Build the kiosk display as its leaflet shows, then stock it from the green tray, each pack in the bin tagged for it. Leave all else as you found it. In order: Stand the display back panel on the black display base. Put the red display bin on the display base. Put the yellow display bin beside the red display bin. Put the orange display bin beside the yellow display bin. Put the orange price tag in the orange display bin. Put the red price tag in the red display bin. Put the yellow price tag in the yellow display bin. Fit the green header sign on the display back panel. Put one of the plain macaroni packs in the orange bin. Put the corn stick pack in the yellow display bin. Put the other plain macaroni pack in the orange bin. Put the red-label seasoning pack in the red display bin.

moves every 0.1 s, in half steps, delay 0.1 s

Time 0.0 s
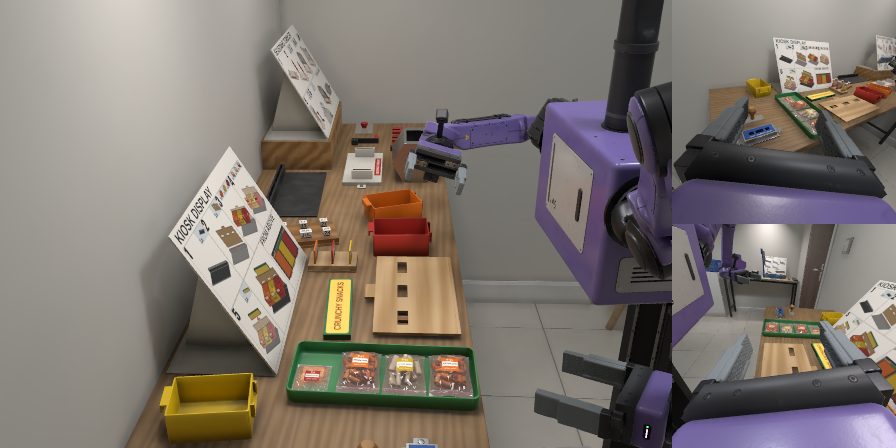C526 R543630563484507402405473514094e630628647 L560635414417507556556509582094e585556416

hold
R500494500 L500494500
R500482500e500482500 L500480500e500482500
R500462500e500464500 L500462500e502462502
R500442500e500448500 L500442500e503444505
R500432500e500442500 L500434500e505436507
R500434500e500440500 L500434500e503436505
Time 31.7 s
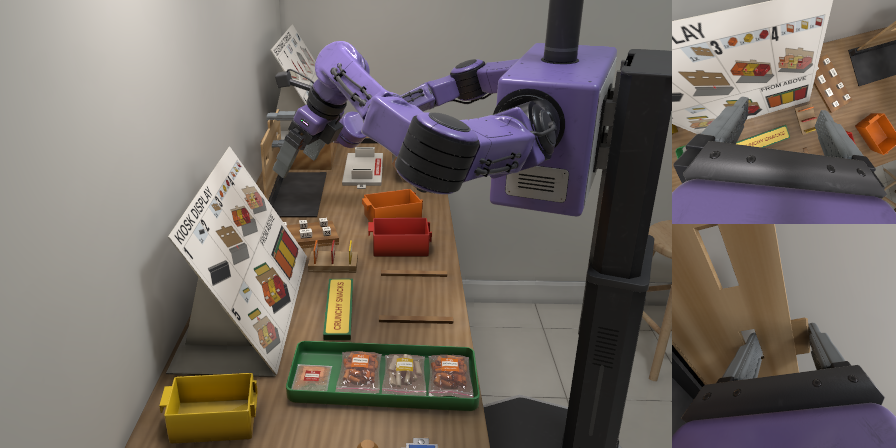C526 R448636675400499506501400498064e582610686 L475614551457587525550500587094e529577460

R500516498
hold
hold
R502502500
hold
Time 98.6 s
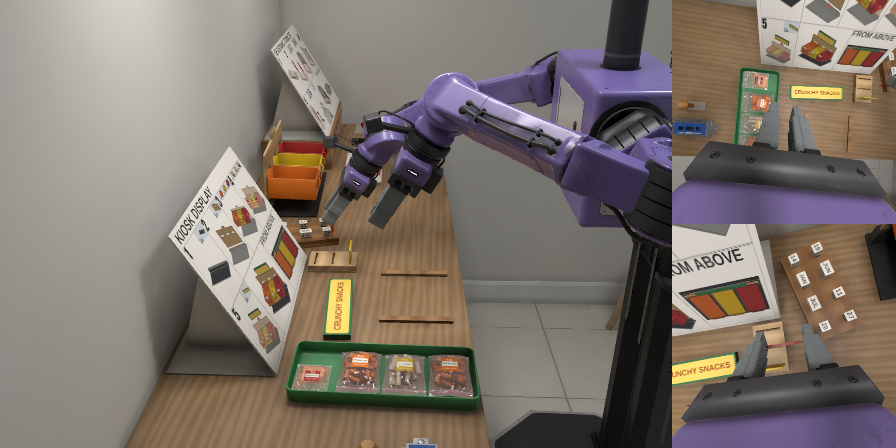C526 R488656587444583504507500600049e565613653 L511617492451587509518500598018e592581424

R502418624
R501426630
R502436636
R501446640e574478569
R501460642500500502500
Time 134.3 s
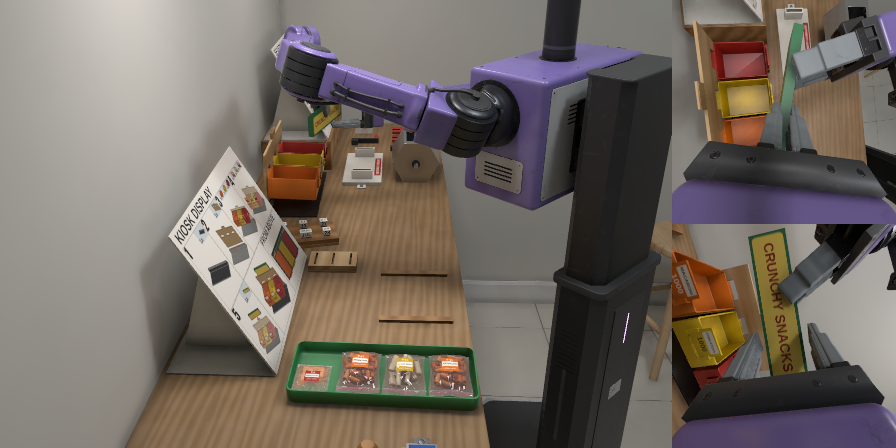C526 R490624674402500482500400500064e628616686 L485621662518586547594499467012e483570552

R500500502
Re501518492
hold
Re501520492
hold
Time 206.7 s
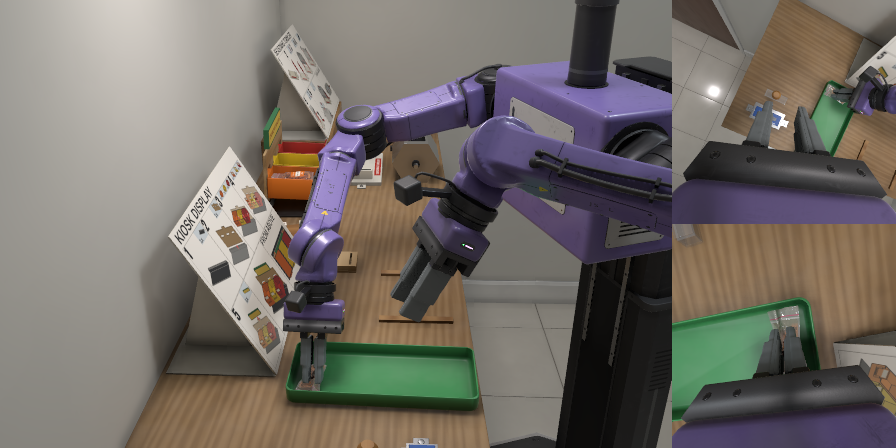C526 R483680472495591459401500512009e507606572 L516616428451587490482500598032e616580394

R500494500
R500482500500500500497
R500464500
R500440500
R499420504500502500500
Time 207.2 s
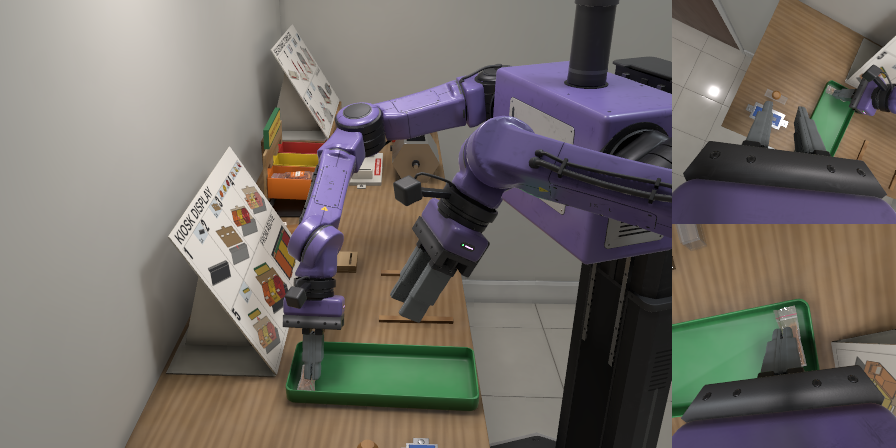C526 R483677472495591459401499512002e507605573 L516617428451587490482500598032e616580394

R499412520500510500500
R495410540500520500507
R494422562500532500500
R492434574500538500500
R492450572500536500500
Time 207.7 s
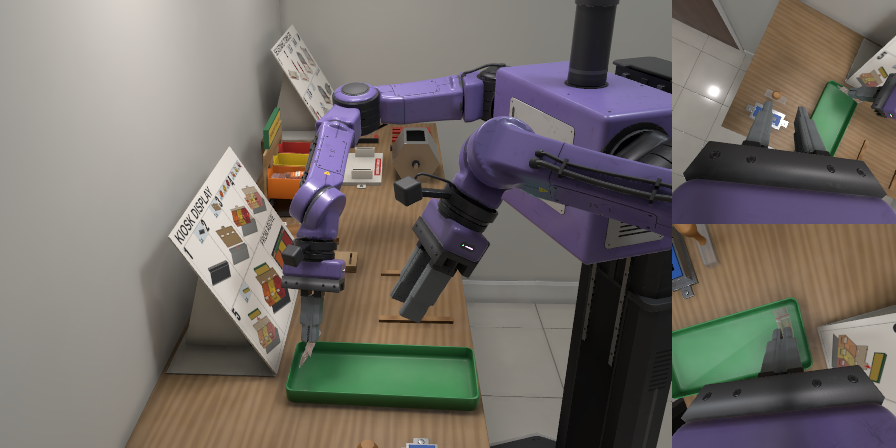C526 R482661477490591459402499522002e505596579 L516617428451587491482500598032e616580394

R494462560500532500500
R497476540
R498488522500512500500
R498496510
hold
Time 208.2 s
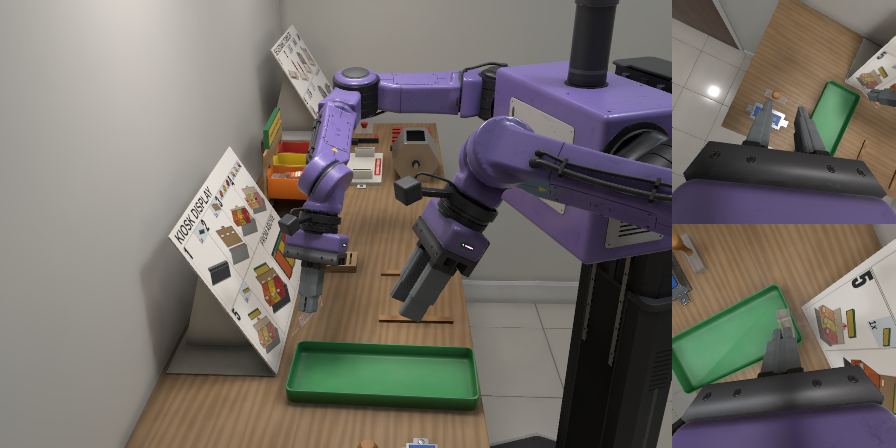C526 R481655487483591461407499538002e505591589 L516616428451587490482500598032e616580394

hold
hold
hold
hold
R500486500
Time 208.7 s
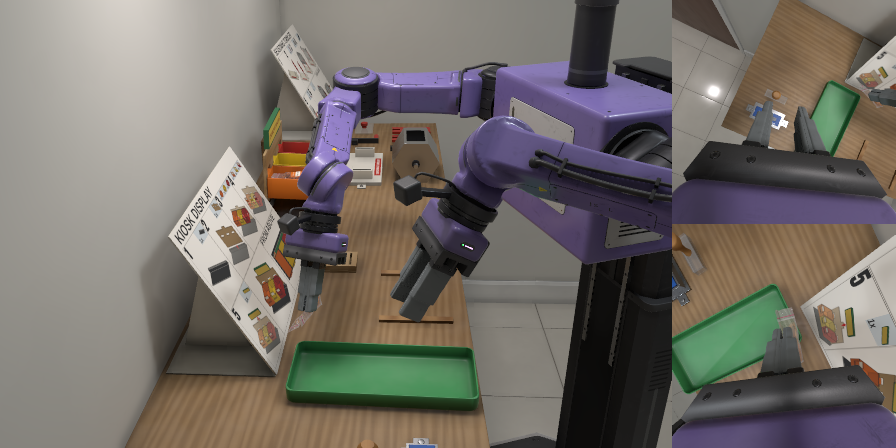C526 R481655487483591461408499538002e505590590 L516617428451587490482500598032e616580394

R500472500
R500458500
R502454500
R502464500
R500478500
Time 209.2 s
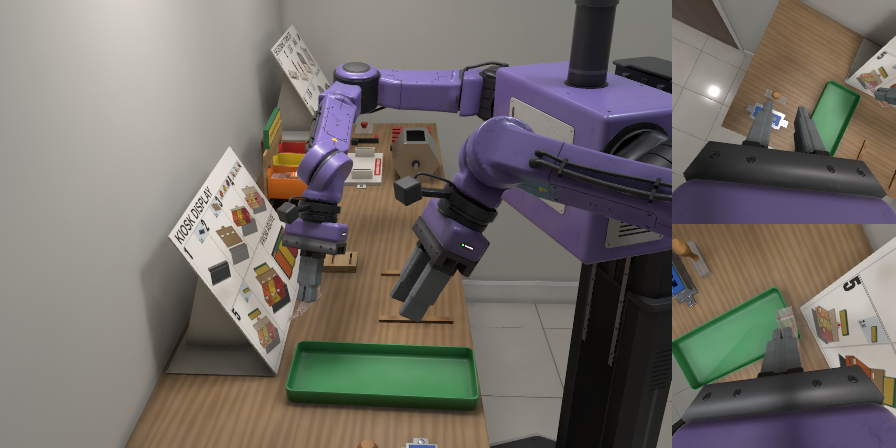C526 R481649487483591461408499538002e505588590 L516617428451587490482500598032e616580394

hold
hold
hold
hold
B500500499
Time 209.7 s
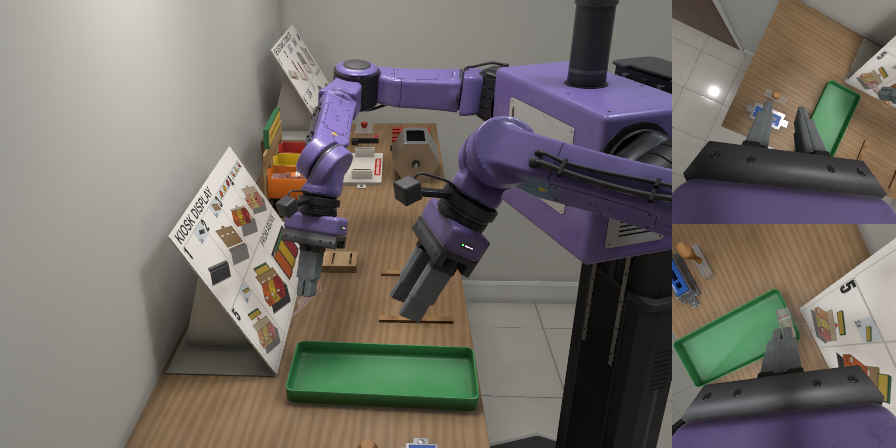C526 R481647487483591461408499538002e505587590 L516617428451587490482500598032e616580394

B500500489
B500500472
B500500453
R499500506 L497498506 B500500440
B500500434
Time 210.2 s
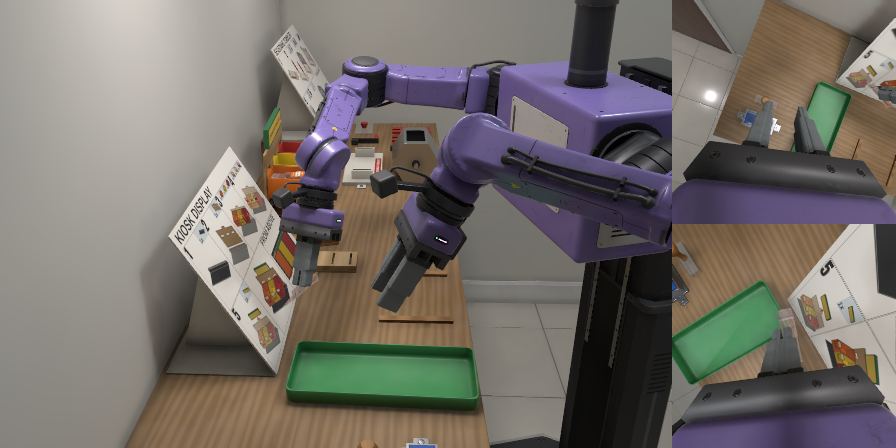C526 R478647498480591463411499546002e509587597 L508617436450587495490500600032e608580394

B500500437
L500500502 B500500448
B500500465
L501500496 B500500484
R501500496
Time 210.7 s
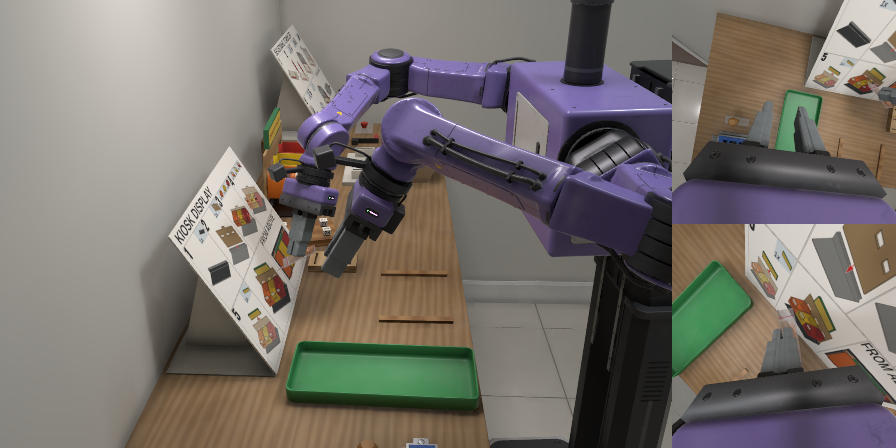C526 R475647523474591467421499561002e524587616 L493616457450587503508501600032e581579397

L503500494
hold
hold
hold
hold
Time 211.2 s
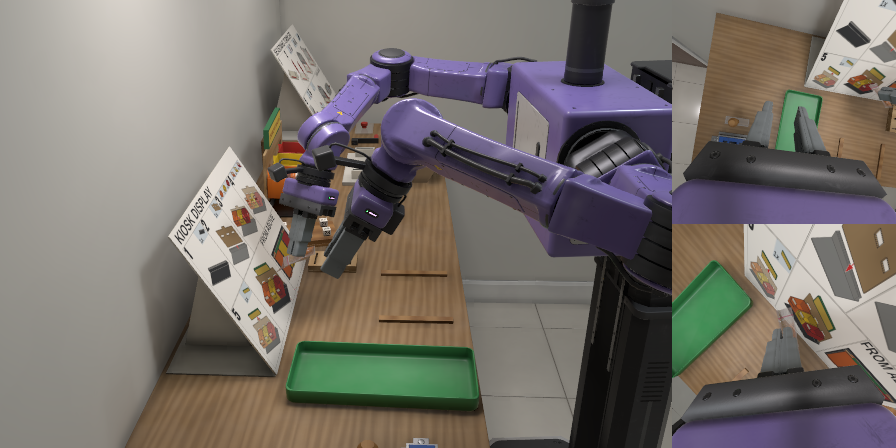C526 R475647522474591467421499561002e525587616 L493616456450587504508500600032e581580397

hold
hold
R500494524500504500500
R501488553500508500500
R501480591500514500500
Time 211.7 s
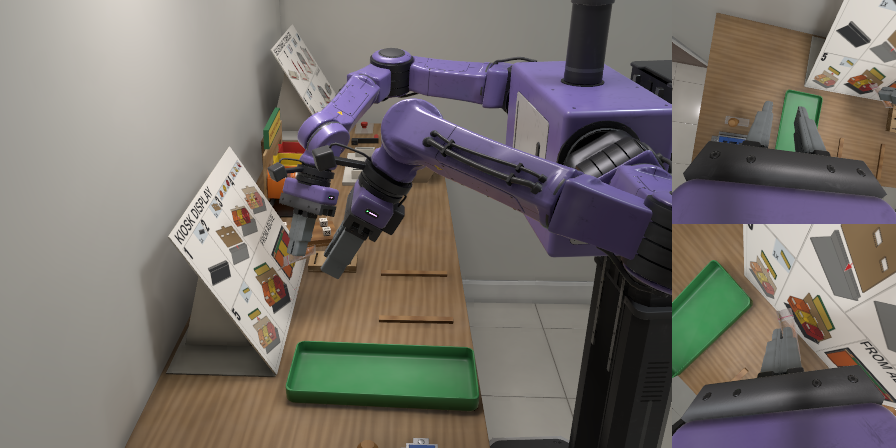C526 R475647523473591467421499561002e525587616 L493617456450587504508500600032e581580397

R503476620500518500500
R503472640500522500500
R504470649500524500500
R503472653500526500500
R503472653500526500500
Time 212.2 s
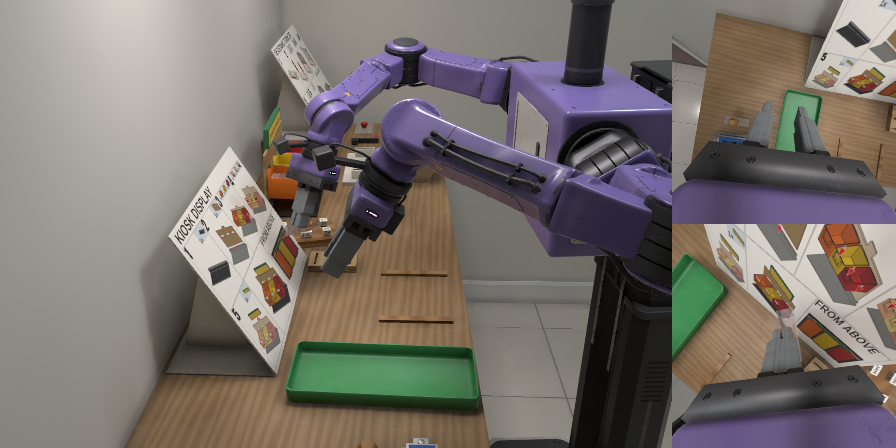C526 R475642546469590470429499571002e534584632 L493616456450587504508500600032e581580397

R503478653500526500500
R503480655500524500500
R505484655500524500500
R505486657500526500500
R505490657500526500500
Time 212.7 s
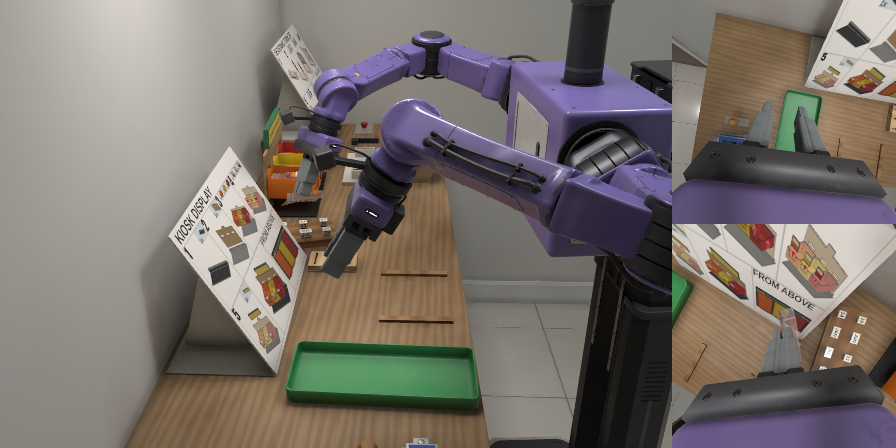C526 R475638575464590475441499581002e550584649 L493617456450587504508500600032e581580397

R505492657500526500500
R505494657500526500500
R505494657500526500500
R503494657500526500500
R503494657500526500500
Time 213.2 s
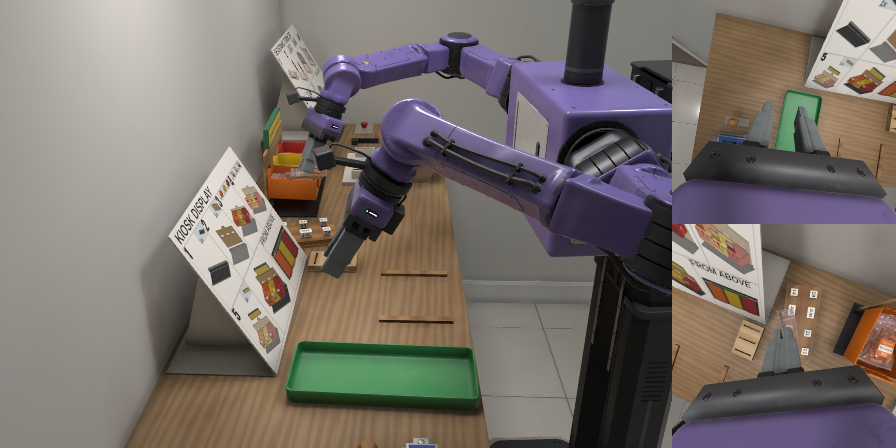C526 R476637604460590481456500590002e568587659 L493616456450587504508500600032e581580397

R505494657500524500500
R505496657500524500500
R505496657500526500500
R505498655502526500500
R505500655502526500500
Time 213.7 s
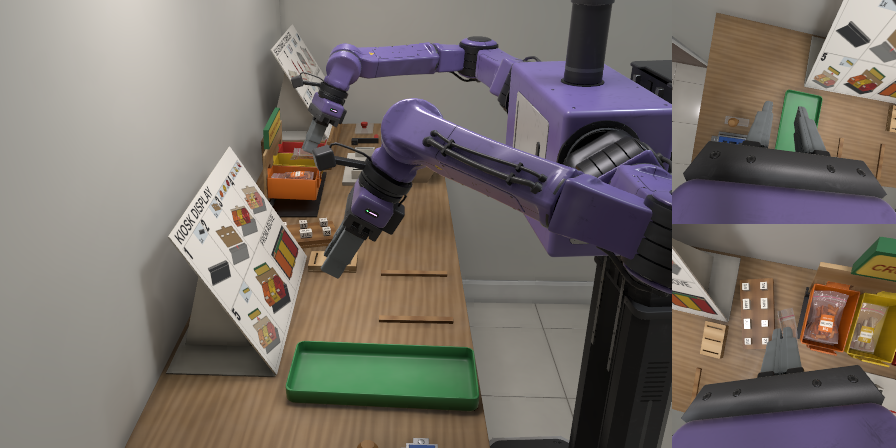C526 R476636634457589487471500596002e580590662 L493616456450587504508500600032e581580397

R505504655502526500500
R505506657500526502500
R505510657500526502500
R505512657500526502500
R505516655500524500500
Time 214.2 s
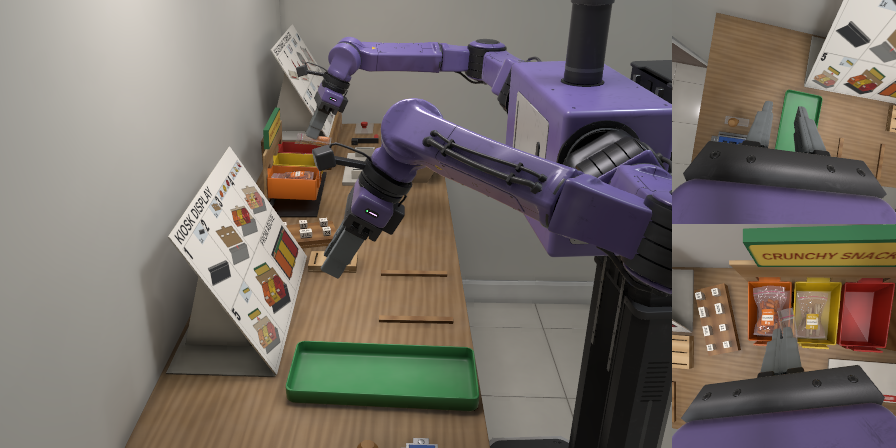C526 R477637663455589494487500599002e585592663 L493616456450587504508500600032e581580397

R505518655502524500500
R502520650502524500500
R482524635502522502500
R461530613502520502500e423492485 Le500498500
R445530578
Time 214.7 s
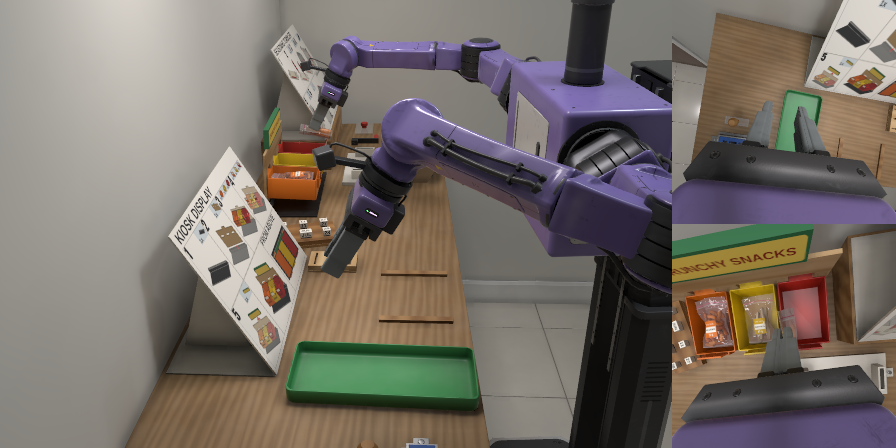C526 R477641691455589500502501600002e582591663 L493616456450587504508500600032e581580397

R442528545
R455520517
R473510504
hold
hold
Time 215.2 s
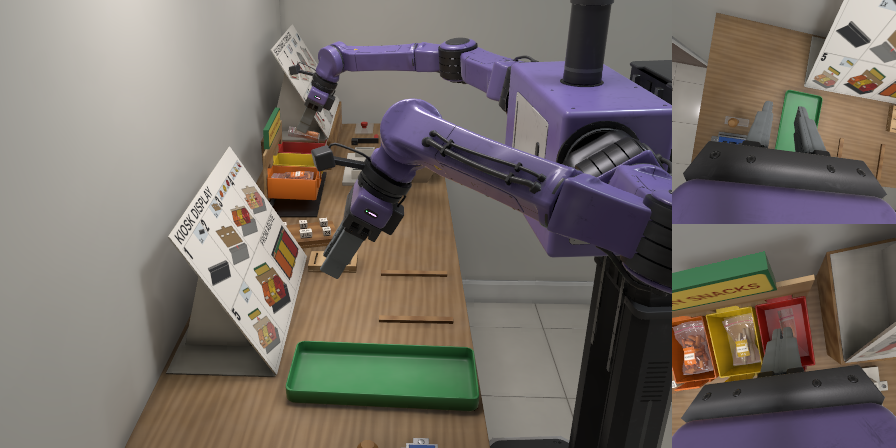C526 R468645699454589503506500600002e568590659 L493617456450587504508500600032e581580397

hold
hold
hold
hold
R498512500
R496526499
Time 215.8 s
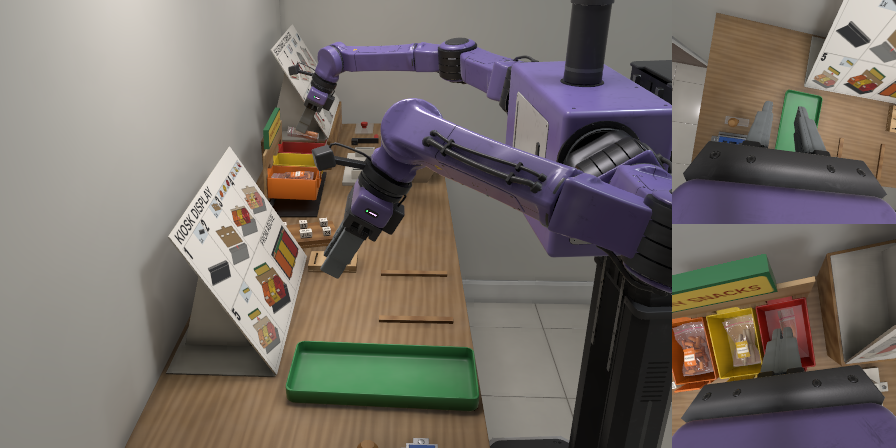C526 R468645699454589503506500600002e568590659 L493616456450587504508500600032e581580397

R494546499498500500500
R494560499
R494568499
R496572499
R498574500
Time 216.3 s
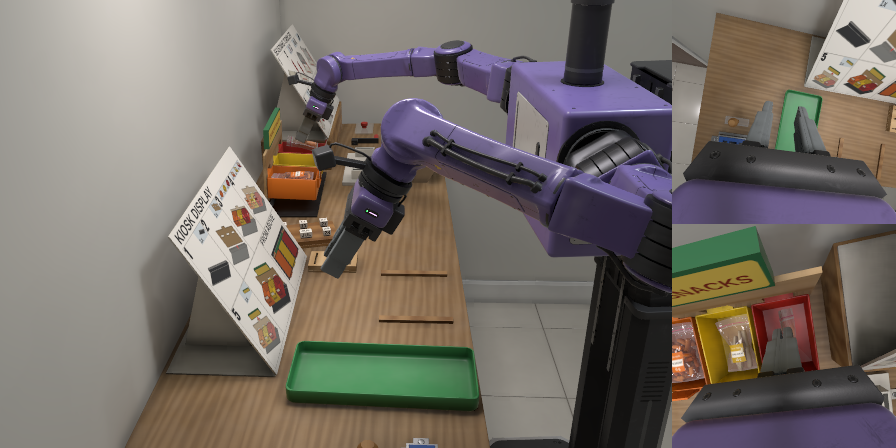C526 R467653698454589502506501600002e566592658 L493616456450587504508500600032e581580397

R498572500
R498562500
R498548500
R498530500
hold
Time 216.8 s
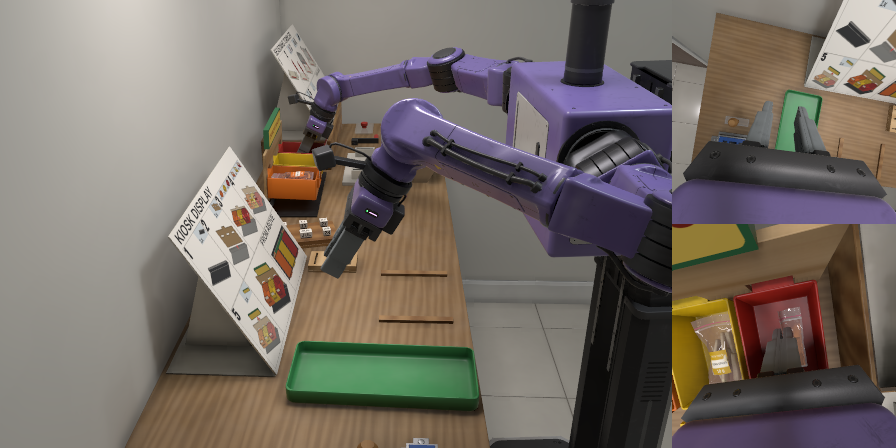C526 R466665698454589502506501600002e562596657 L493616456450587504508500600032e581580397

hold
hold
hold
hold
R500502500500500498530
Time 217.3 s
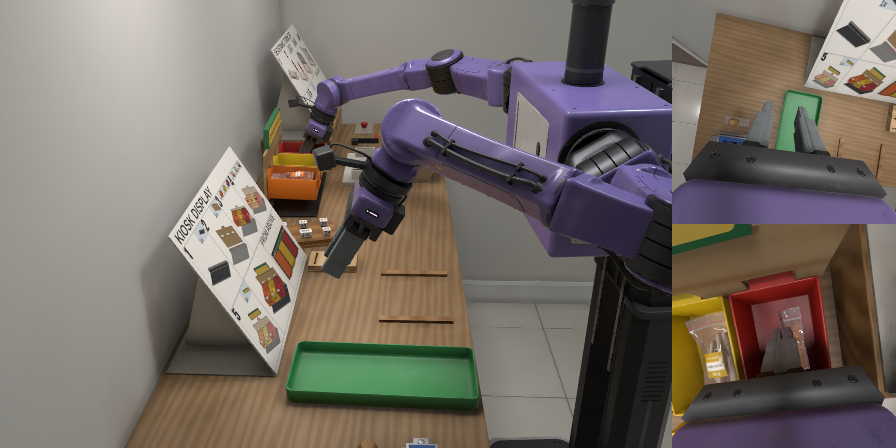C526 R466667698454589502506500600002e562597656 L493616456450587504508500600032e581580397

R500502500
hold
hold
hold
hold
R502476500
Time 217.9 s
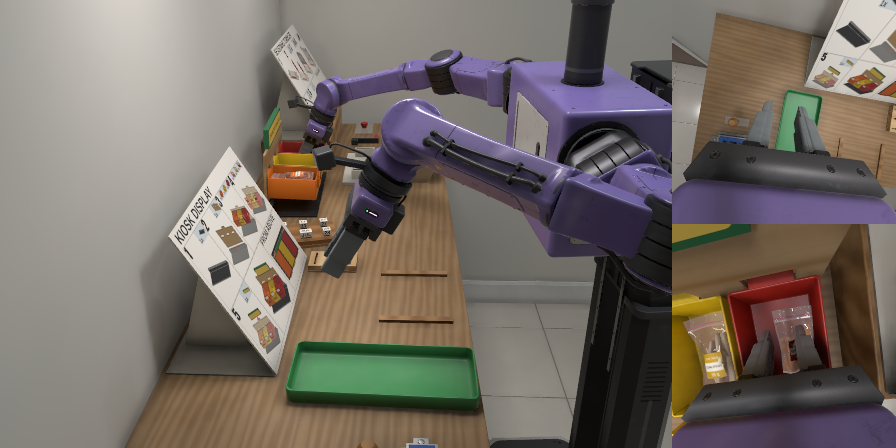C526 R466667698455589503506500600032e561597656 L493616456450587504508500600032e581580397

R504452499
R512420498
R525402498500500500540 L500500500500500500540
R539388496500500502540 L502500500500500500540
R555386497500500500540 L500500500500500500540
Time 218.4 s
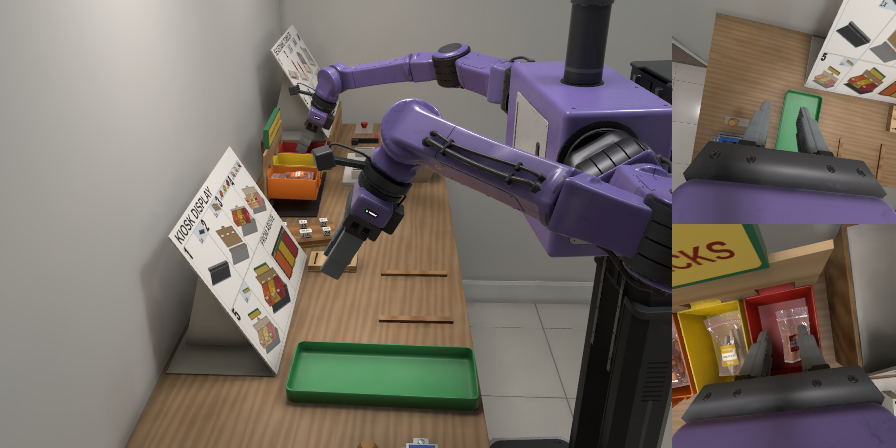C526 R468656698455589503506500600053e565593658 L493617456450587504508500600053e581579397

R578392493500500500526 L502500500500500500525
R597400492
R597416492
R586434492
R558458493
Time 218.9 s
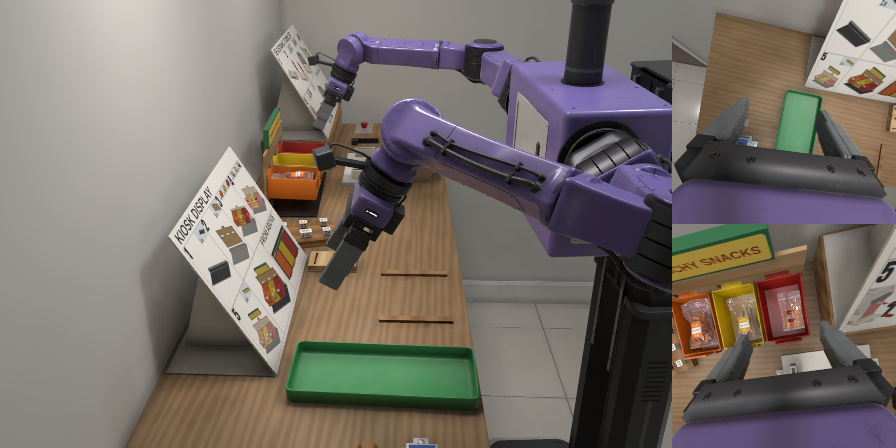C526 R483637697454589503506500600094e584592663 L493617456450587504508500600093e581579397

L498500500
R512492498
hold
hold
hold
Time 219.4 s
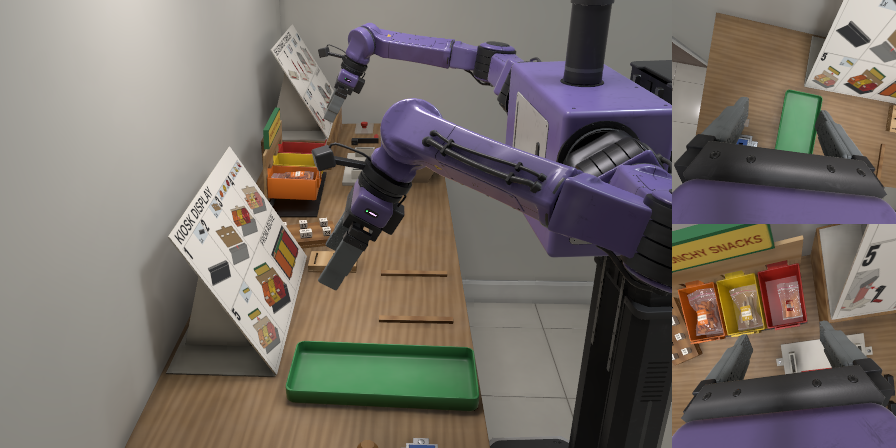C526 R489633697454589503506500600094e591594663 L493617456450587504508500600093e581579397

hold
hold
hold
hold
hold
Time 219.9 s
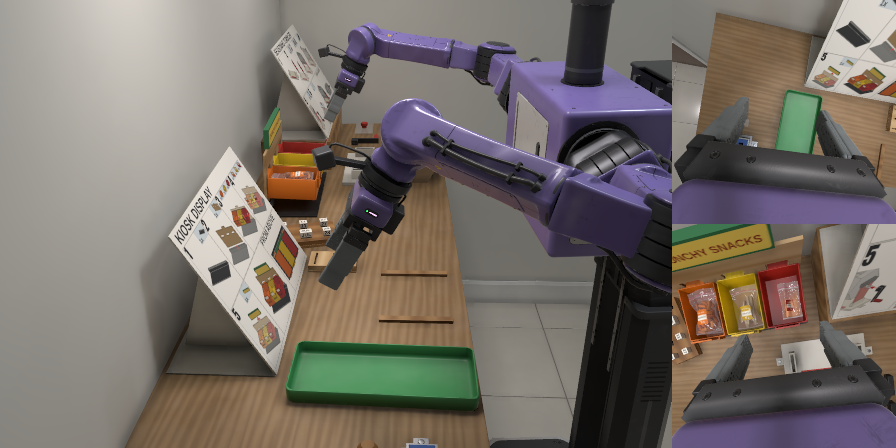C526 R489633697455589503506500600094e591594663 L493617456450587504508500600093e581579397

R500500500
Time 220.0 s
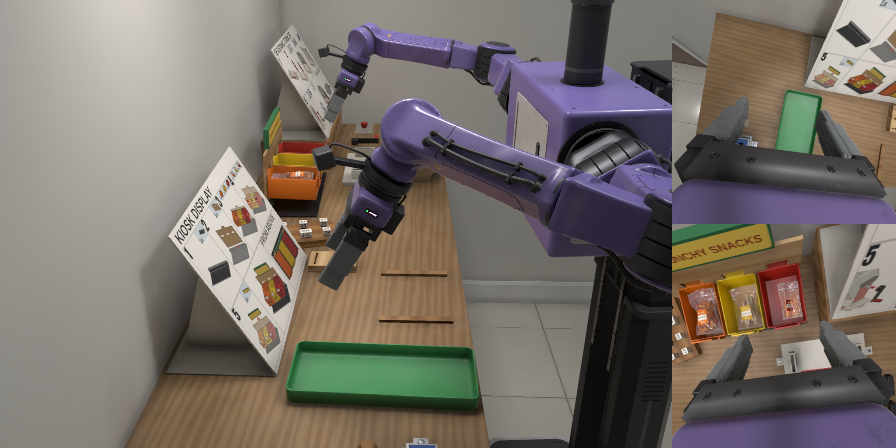C526 R489633697455589503506500600094e591594663 L493617456450587503508500600093e581579397

done
